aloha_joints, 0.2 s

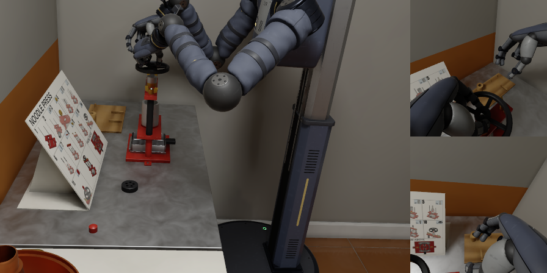R joints 24 18 -18 129 15 -103 62, 509 -142 327, 16 42 -90, 91 -40 -3, 45, tips 15 16 125, 24 77 125, 6 77 125, -10 40 66, -22 39 59. L joints 50 37 -58 119 56 -62 59, 463 -8 317, -21 -50 -84, -93 37 0, 11, tips 15 -27 124, 15 -61 125, 7 -45 63, -10 -42 56, -22 -42 51. Torso joints 787. Base. Camera 456 1421 738, -12 -90 -42, -99 9 9
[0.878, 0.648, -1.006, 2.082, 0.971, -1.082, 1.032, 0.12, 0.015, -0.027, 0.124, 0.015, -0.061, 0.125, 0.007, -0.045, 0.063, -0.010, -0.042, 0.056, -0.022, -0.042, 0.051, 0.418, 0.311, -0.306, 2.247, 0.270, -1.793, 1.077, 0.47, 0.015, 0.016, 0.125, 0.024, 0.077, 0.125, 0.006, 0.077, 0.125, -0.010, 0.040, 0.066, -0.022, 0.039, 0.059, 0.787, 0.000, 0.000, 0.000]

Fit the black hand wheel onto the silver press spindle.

[0.868, 0.650, -1.010, 2.078, 0.964, -1.072, 1.026, 0.00, 0.018, -0.050, 0.117, 0.019, -0.040, 0.117, 0.007, -0.045, 0.062, -0.011, -0.042, 0.056, -0.021, -0.041, 0.051, 0.418, 0.311, -0.306, 2.248, 0.270, -1.794, 1.077, 0.48, 0.014, 0.016, 0.124, 0.024, 0.077, 0.125, 0.006, 0.077, 0.125, -0.010, 0.040, 0.065, -0.022, 0.039, 0.060, 0.787, 0.000, 0.000, 0.000]
